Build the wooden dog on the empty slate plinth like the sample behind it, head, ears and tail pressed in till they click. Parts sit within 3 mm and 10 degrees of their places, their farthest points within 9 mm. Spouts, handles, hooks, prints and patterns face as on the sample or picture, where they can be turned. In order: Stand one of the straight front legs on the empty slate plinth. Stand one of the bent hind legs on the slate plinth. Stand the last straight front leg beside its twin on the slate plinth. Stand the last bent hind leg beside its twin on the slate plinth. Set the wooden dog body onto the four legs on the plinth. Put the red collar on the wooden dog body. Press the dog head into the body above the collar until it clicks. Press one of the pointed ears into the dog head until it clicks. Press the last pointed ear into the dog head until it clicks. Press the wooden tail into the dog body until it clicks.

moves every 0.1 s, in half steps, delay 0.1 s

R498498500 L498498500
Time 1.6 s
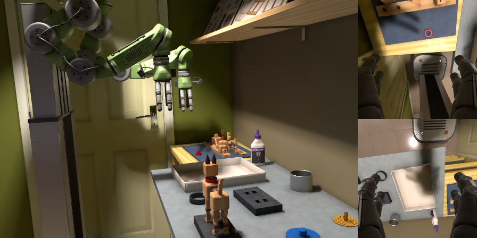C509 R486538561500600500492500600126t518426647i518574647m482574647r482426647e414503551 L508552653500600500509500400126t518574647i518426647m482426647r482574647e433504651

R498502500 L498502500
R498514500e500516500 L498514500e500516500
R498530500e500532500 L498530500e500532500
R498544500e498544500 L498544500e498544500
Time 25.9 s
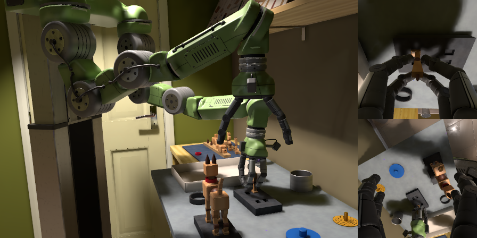C509 R541544434500600500403500523126t518426647i518574647m482574647r482426647e474503466 L554597505487599496522499402016t518516646i518484645m482489646r482510647e500533553

L498468502t500515500i500483501m500483500r500519500
L498462502t500508500i500490500
L500460502i500497500
L500458502i500501500
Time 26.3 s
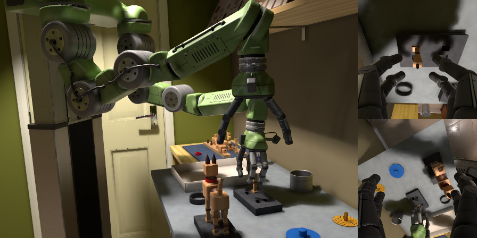C509 R541544434500600500403500523126t518426647i518574647m482574647r482426647e474503466 L554591505488599496522499402054t518535647i518464647m482468647r482533647e499530553

L501454504500496500500
L503440517500492500500
L510424532502486500500
L518422556504478501500
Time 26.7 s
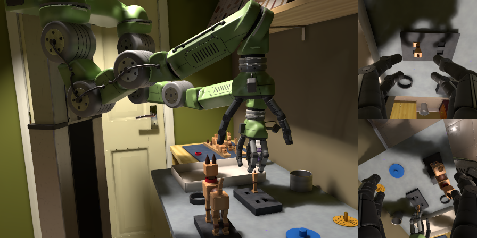C509 R541545434500600500403500523126t518426647i518574647m482574647r482426647e474503466 L554582506488599496524499403054t518535647i518465647m482466647r482535647e499526554

L524432578504468501500
L527448595506458501500
L530462603508450501500
L529476607510442502500
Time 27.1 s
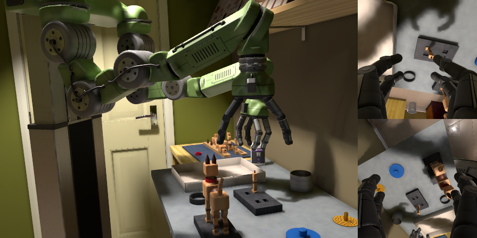C509 R541544434500600500403500523126t518426647i518574647m482574647r482426647e474503466 L559568520489599495545501411054t518535647i518465647m482466647r482535647e500520560

L527484609510438500500
L523492608508436499500
L521496606508434499500
L518496603508432499500
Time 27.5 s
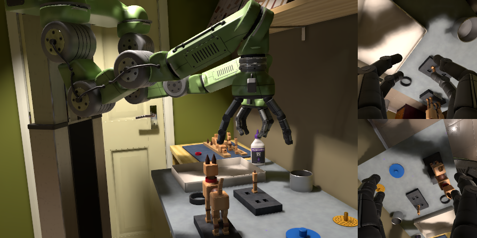C509 R541544434500600500403500523126t518426647i518574647m482574647r482426647e474503466 L565564541490599496578505437054t518535647i518465647m482466647r482535647e500519568

L516498599508432501500
L512498598508432501500
L511498596508434499500
L509498593508434499500e500500531
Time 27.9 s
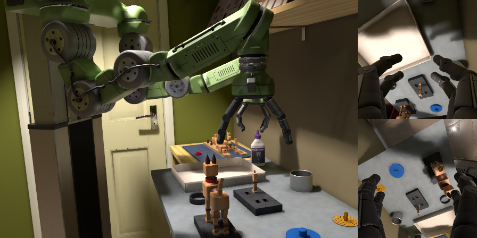C509 R541544435500600500403500523126t518426647i518574647m482574647r482426647e474503466 L569564562492600497598508481054t518535647i518465647m482466647r482535647e500521576

L507498593506432499500e503496529
L506496591506432499500e501496529
L503498592506434499500
R498498500 L503496592506434499500
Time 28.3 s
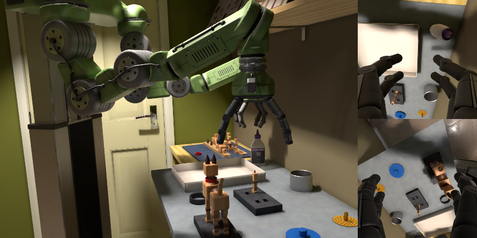C509 R541544435500600500403500523126t518426647i518574647m482574647r482426647e474503466 L571563581494600497595507530054t518535647i518465647m482466647r482535647e500521582

L501496594507434497500e506502532
L497498595507432497500e504496533
L496496597504432499500e506494534
L494498599504434499500e510494536
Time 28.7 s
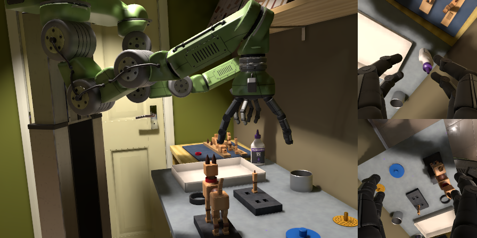C509 R541544435500600500403500523126t518426647i518574647m482574647r482426647e474503466 L572563601496600498571504571054t518535647i518465647m482466647r482535647e501521589

L491498602504434499500e507496538
L491498606505434497500
L488502608503434496500
L486508609503438496500
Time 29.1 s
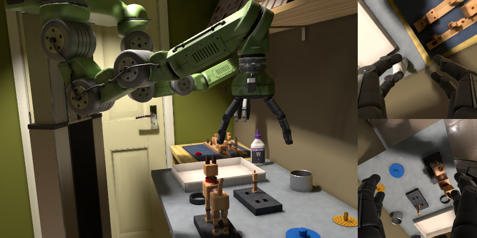C509 R541544435500600500403500523126t518426647i518574647m482574647r482426647e474503466 L571563622497600499530502595054t518535647i518465647m482466647r482535647e502520597

L482518609502444498500
L481530604504450499500
L481544594502456498500
L482560574502468498500
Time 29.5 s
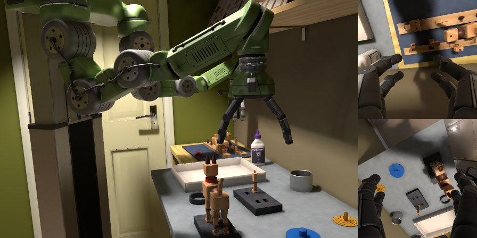C509 R541544435500600500403500523126t518426647i518574647m482574647r482426647e474503466 L568567644499600499489501599054t518535647i518465647m482466647r482535647e504524608

L487568550502480498500
L491560527502488498500
L496544509
L498522500
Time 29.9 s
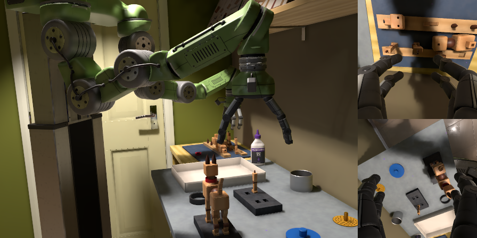C509 R541544435500600500403500523126t518426647i518574647m482574647r482426647e474503466 L565580656499600499472501596054t518535647i518465647m482466647r482535647e504531613

hold
hold
hold
hold
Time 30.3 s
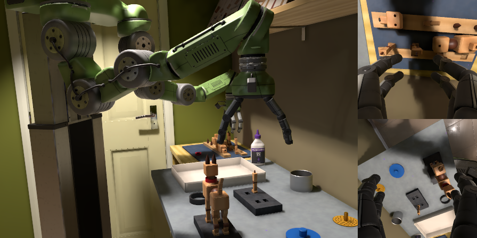C509 R541544435500600500403500523126t518426647i518574647m482574647r482426647e474503466 L566583657500600500471500596054t518535647i518465647m482466647r482535647e503532613

hold
L496498497
L497498495
hold
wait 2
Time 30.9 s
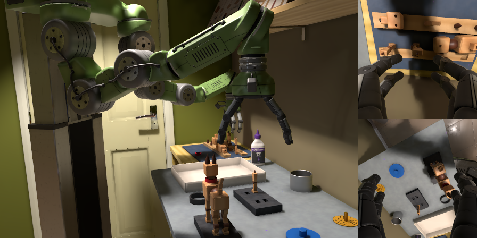C509 R541544435500600500403500523126t518426647i518574647m482574647r482426647e474503466 L565583656500600500472500596054t518535647i518465647m482466647r482535647e503533612

L496510499t500495500i500505500m500505500r500495500
L496524497
L496532497t500495500i500505500m500505500r500495500
L496532499t500495500i500505500m500505500r500495500
L498524500t500495500i500505500m500505500r500495500
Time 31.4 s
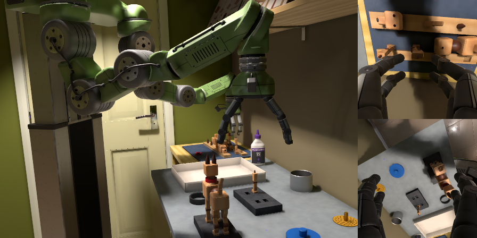C509 R541544435500600500403500523126t518426647i518574647m482574647r482426647e474503466 L565587656499600500472500596045t518530647i518470647m482470647r482531647e503534612

L498516500t500495500i500505500m500505500r500494500
L498506498t500495500i500505500m500505500r500494500
Lt500495500i500505500m500505500r500494500
Lt500495500i500505500m500505500r500494500
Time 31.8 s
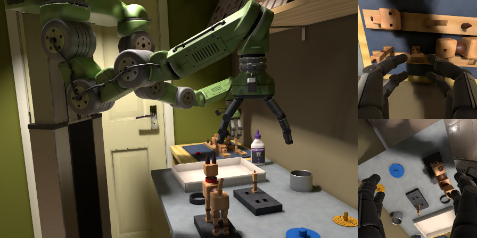C509 R541544435500600500403500523126t518426647i518574647m482574647r482426647e474503466 L565592656500600500472500596033t518524647i518475647m482476647r482524647e503536612

Lt500495500i500505500m500505500r500494500
Lt500495500i500505500m500505500r500494500
Lt500495500i500505500m500505500r500494500
Lt500499500i500501500m500505500r500494500
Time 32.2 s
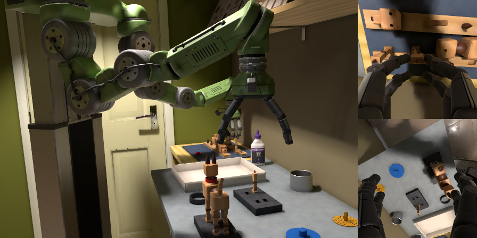C509 R541544435500600500403500523126t518426647i518574647m482574647r482426647e474503466 L565591656500600500472500596021t518518647i518481647m482482647r482517647e502536612

Lm500505500r500494500
Lt500501500m500505500r500494500
Lm500505500r500494500
Lm500505500r500494500
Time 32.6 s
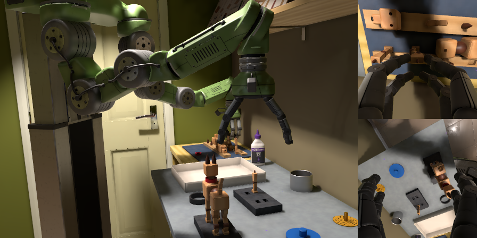C509 R541544435500600500403500523126t518426647i518574647m482574647r482426647e474503466 L565591656500600500472500596021t518518647i518481647m482487647r482510647e502536612

Lm500505500
Lm500506500
Lt500495498i500506498m500505498r500494497
Lt500489496i500515495m500512494r500486493
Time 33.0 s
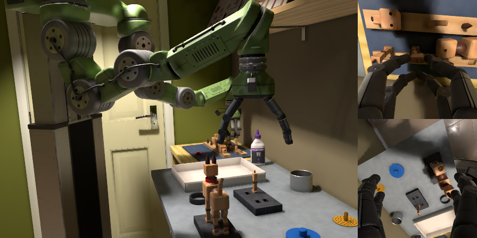C509 R541544435500600500403500523126t518426647i518574647m482574647r482426647e474503466 L565591656500600500472500596022t518519647i518481647m482492647r482506648e502536612

Lt500484494i500522491m500519489r500479488
Lt500484494i500522491m500520489r500479488
Li500522491m500520489r500479488
L498494500i500522490
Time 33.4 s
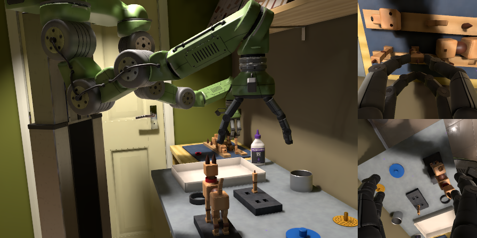C509 R541544435500600500403500523126t518426647i518574647m482574647r482426647e474503466 L565592656500600500472500596017t518516647i518483647m482494646r482504646e502536612

L498480500
L496460497
L496432489
L498412479
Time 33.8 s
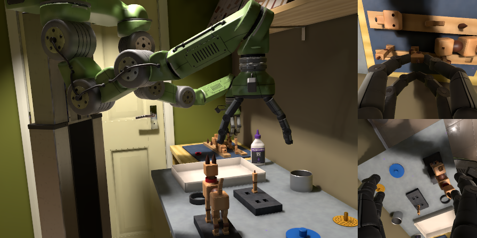C509 R541544435500600500403500523126t518426647i518574647m482574647r482426647e474503466 L565586656500600500471500596017t518516647i518483646m482494646r482504646e503535612

L498404457
L498408435
L498426412
L498446398
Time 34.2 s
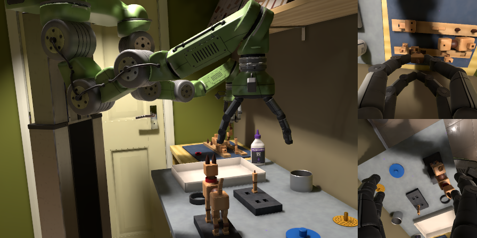C509 R541544435500600500403500523126t518426647i518574647m482574647r482426647e474503466 L565568646501600500471500596017t518516647i518483646m482494646r482504646e502528608

L498468388500502502500
L499482382
L498492380
L498498380
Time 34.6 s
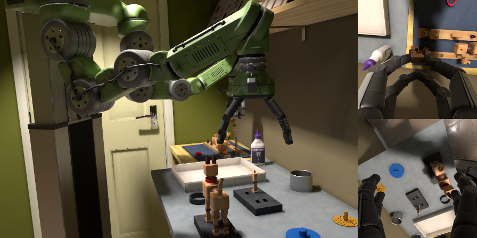C509 R541544435500600500403500523126t518426647i518574647m482574647r482426647e474503466 L565562623500600501472499596017t518516647i518483646m482494646r482504646e498526598

L497498382
L497500382
L497498382498502500500
L497498382
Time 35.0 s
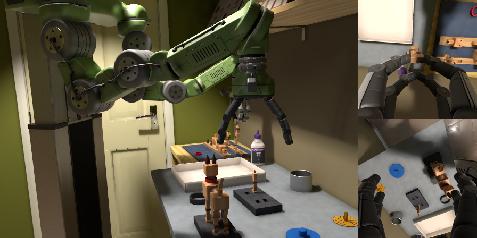C509 R541544435500600500403500523126t518426647i518574647m482574647r482426647e474503466 L565562599500600501472499596017t518516647i518483646m482494646r482504646e495527588

L499498382500502502500
L499498384
L499498384
Re502502498 L497498384498502500500e507490463
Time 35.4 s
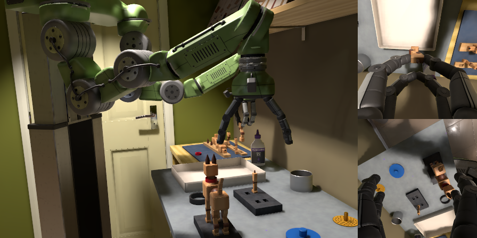C509 R541544435500600500403500523126t518426647i518574647m482574647r482426647e474503466 L566562575499600502473498596017t518516647i518483646m482494646r482504646e494526580

L497498384
L499498384
L499498386
L499496384498502500500
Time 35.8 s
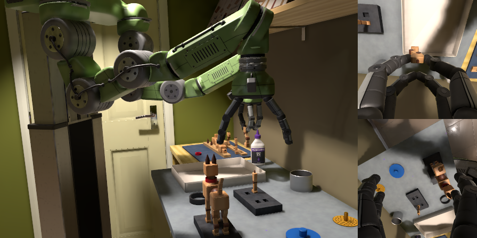C509 R541544434500600500403500523126t518426647i518574647m482574647r482426647e474503466 L566562551499600502474498597017t518516647i518483646m482494646r482504646e496525572

L499498384
L499498384
L497498384
L497500386
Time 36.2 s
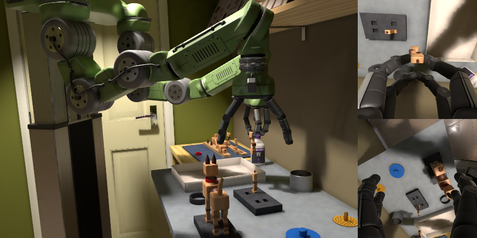C509 R541544434500600500403500523126t518426647i518574647m482574647r482426647e474503466 L566562527499600502475498597017t518516647i518483646m482494646r482504646e501525561

L498510388498502500500
L500522390
L500544400
L499564414
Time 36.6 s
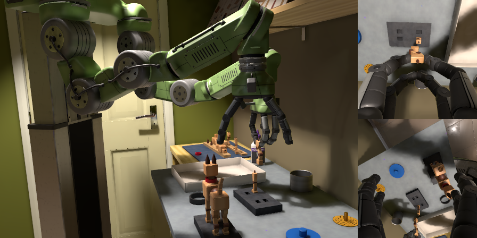C509 R541544434500600500403500523126t518426647i518574647m482574647r482426647e474503466 L566565503498600502476498597017t518516647i518483646m482494646r482504646e507526548

L499580439
L499584463
L499572486
L500552498
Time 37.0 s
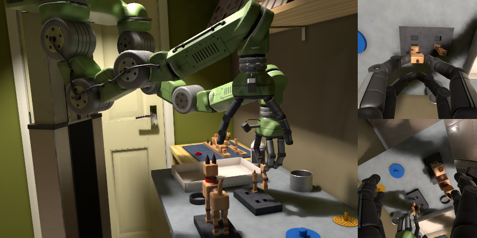C509 R541545434500600500403500523126t518426647i518574647m482574647r482426647e474503467 L565581491498600502476497597017t518516647i518483646m482494646r482504646e509531540

L499528504
hold
hold
hold
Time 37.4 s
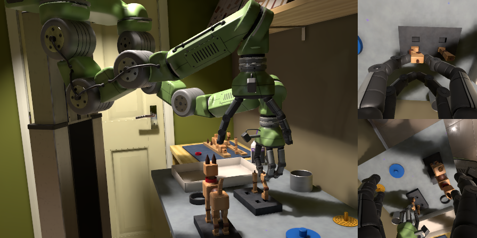C509 R541544434500600500403500523126t518426647i518574647m482574647r482426647e474503466 L566586491499600501476499597017t518516647i518483646m482494646r482504646e508534541

hold
hold
L499498504
L499498506
L499498506
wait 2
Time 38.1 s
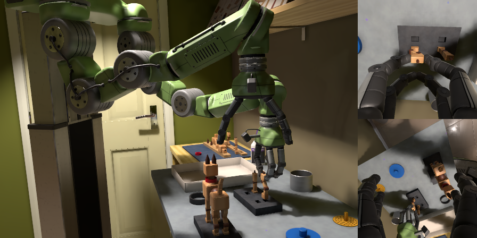C509 R541544434500600500403500523126t518426647i518574647m482574647r482426647e474503466 L566587492499600501476499597017t518516647i518483646m482494646r482504646e508534541

hold
L500500502502500500500
L502504500504500501500
L500504500
L498502502
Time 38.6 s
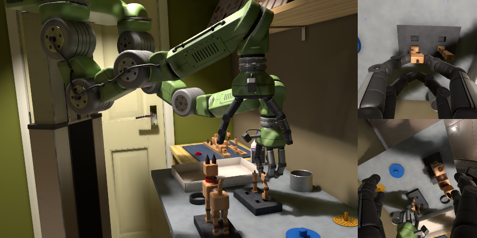C509 R541544434500600500403500523126t518426647i518574647m482574647r482426647e474503466 L566587492499600502476497597017t518516647i518483646m482494646r482504646e509533540

L498504502
L500506502
L500508502
L497508504
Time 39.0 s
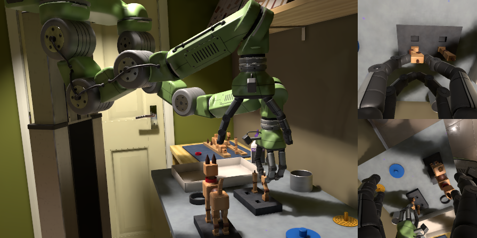C509 R541544434500600500403500523126t518426647i518574647m482574647r482426647e474503466 L566588491499600503476497597017t518516647i518483646m482494646r482504646e509533540

L497508504
L498508502
hold
hold
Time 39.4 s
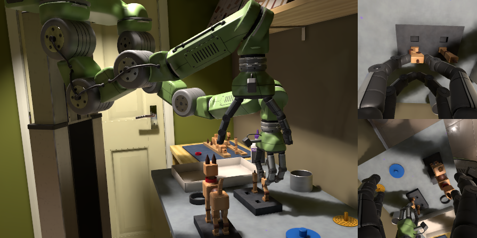C509 R541544434500600500403500523126t518426647i518574647m482574647r482426647e474503466 L566590491498600503476497597017t518516647i518483646m482494646r482504646e509534540

L497500504
hold
Lt500487495i500517494m500516492r500483491
Lt500495498i500507498m500506497r500493497
L498498502t500501500i500499500m500499500r500501500
Lm500499500
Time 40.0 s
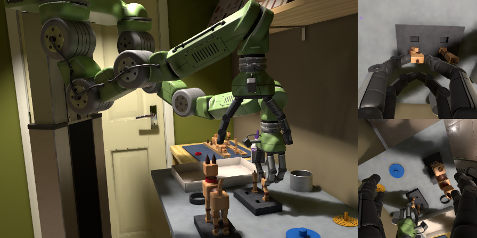C509 R541544434500600500403500523126t518426647i518574647m482574647r482426647e474503466 L566590491498600503476497597019t518517647i518482647m482493646r482504646e509534540

Lt500502500i500499500m500499500r500502500
Lt500502500i500498500m500498500r500502500
L499496504t500505500i500495500m500495500r500506500
L499482506t500510500i500490500m500484500r500517500
L498466510t500513500i500486500m500480500r500522500
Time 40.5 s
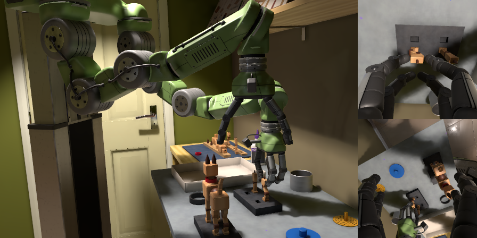C509 R541544434500600500403500523126t518426647i518574647m482574647r482426647e474503466 L566590492498600503476497597028t518522647i518478647m482488647r482510647e508534540

L499448526t500509500i500490500r500518500
L501436549t500502500i500496500
L502436576i500501500
L503444594500502500500i500502500
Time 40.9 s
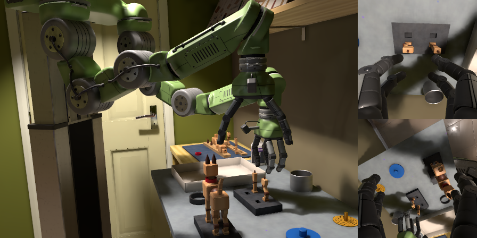C509 R541545434500600500403500523126t518426647i518574647m482574647r482426647e474503466 L566579498499600502476497597048t518532647i518467647m482471647r482529647e508534543

L503456606
L502466610
L502472612502502500500
L502476612
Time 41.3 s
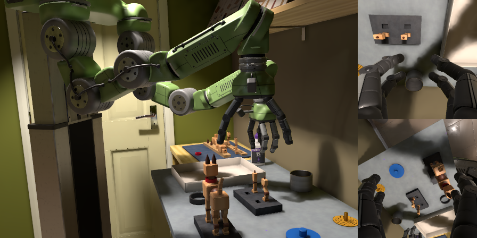C509 R541544434500600500403500523126t518426647i518574647m482574647r482426647e474503466 L567571519500600502477498597046t518531647i518469647m482470647r482530647e505534554

L501480614502502500500
L503484614
L503486616500502502500
L503488616500502502500
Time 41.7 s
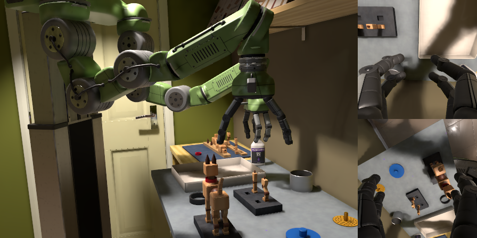C509 R541544434500600500403500523126t518426647i518574647m482574647r482426647e474503466 L568567542500600502478499598046t518531647i518469647m482470647r482530647e501532565

L501488614502502500500
L502490612502504500500
L501490614
L501490614500502500500
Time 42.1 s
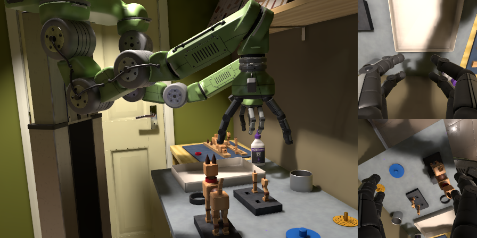C509 R541544435500600500403500523126t518426647i518574647m482574647r482426647e474503466 L569565565499600501480499598046t518531647i518469647m482470647r482530647e498530575

L502490612
L502492612500502498500
L502494612
L502496612502502500500
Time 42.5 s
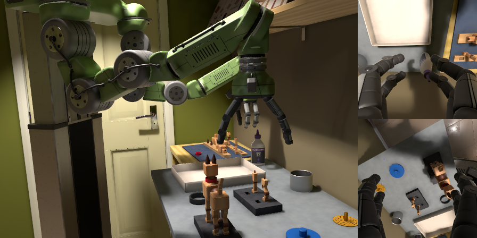C509 R541544435500600500403500523126t518426647i518574647m482574647r482426647e474503466 L569563588500600500482500598046t518531647i518469647m482470647r482530647e497528583

L502500610502502500500
L502504612
L502510610500502500500
L502516608
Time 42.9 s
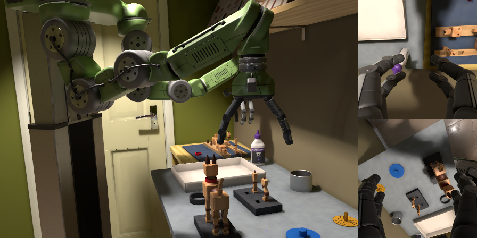C509 R541544435500600500403500523126t518426647i518574647m482574647r482426647e474503466 L570564611500600500483500599046t518531647i518469647m482470647r482530647e499527591

L501528606500502498500
L500540600
L501554582502502498500
L501564559
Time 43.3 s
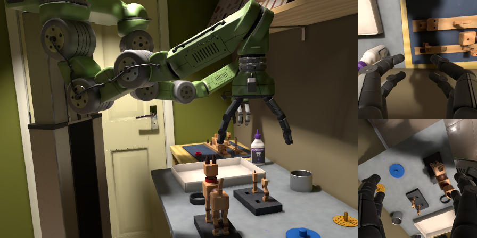C509 R541544435500600500403500523126t518426647i518574647m482574647r482426647e474503466 L571571633500600499484501599046t518531647i518469647m482470647r482530647e503529601

L498560532
L498546512
L498524500
hold
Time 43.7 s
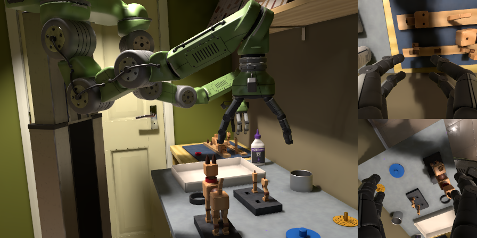C509 R541544435500600500403500523126t518426647i518574647m482574647r482426647e474503466 L571582639500600500485500599046t518531647i518469647m482470647r482530647e504534605

hold
hold
hold
L497500495
hold
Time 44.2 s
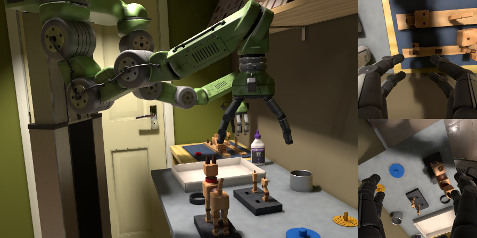C509 R541544435500600500403500523126t518426647i518574647m482574647r482426647e474503466 L571583639500600500485500599046t518531647i518469647m482470647r482530647e504535604

L497498495
L498496498
hold
hold
L498510500t500495500i500505500m500505500r500495500e502514500
